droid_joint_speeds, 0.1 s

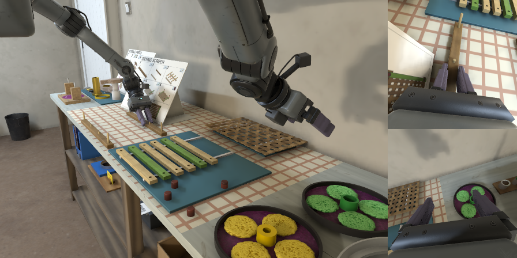R joints 89 69 -124 106 -3 -37 -74, 599 -396 209, 82 -6 -57, -8 -100 0, 94. L joints 63 50 -110 57 -29 48 -155, 489 350 19, 5 -70 -71, -100 -7 0, 25. Torso joints 513. Base. Camera 50 -813 418, 48 81 -33, 86 -50 0

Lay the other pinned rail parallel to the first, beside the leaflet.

[0.00, 0.00, 0.00, -0.01, -0.01, 0.00, 0.00, 0.00, 0.00, -0.01, 0.00, -0.01, 0.00, 0.00, 0.00, 0.57, 0.000, 0.000, 0.000, 0.00]
